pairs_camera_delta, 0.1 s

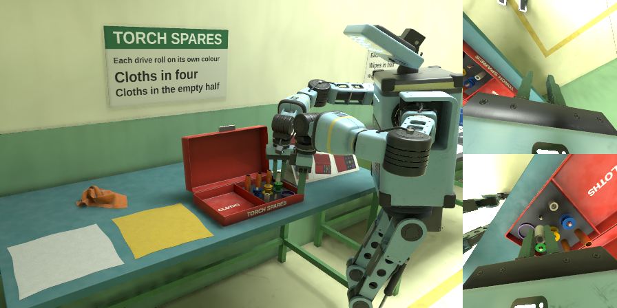R 184 85 1441, -5 95 32, -100 -4 -2, 19. L 221 107 1166, -5 95 32, -22 30 -93, 28. Base. Camera 665, 4 -95 -32

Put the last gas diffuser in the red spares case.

R: position x=-2 y=+17 z=+6 rotation rx=+0.0 ry=+0.0 rz=+0.0 grip=-6 | L: position x=+0 y=+0 z=+0 | base forward=+0 left=+0 turn_left=+0.0
